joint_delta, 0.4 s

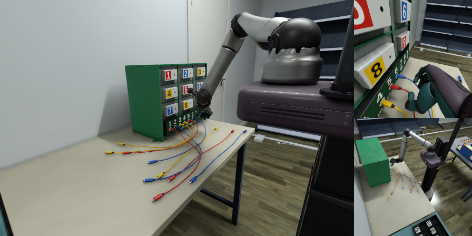R joints 47 72 29 104 41 -58 10, 527 -266 94, 51 -6 -86, -6 -100 4, 15, tips 17 25 106, 17 66 108, 7 43 74, -10 40 66, -21 39 59. Torso joints 866. Base. Camera -9 576 418, 61 -73 -31, -77 -63 -3

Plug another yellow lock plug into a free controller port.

R524486525542648396572497t500503500i500500500m500500500l501500500 B500500500
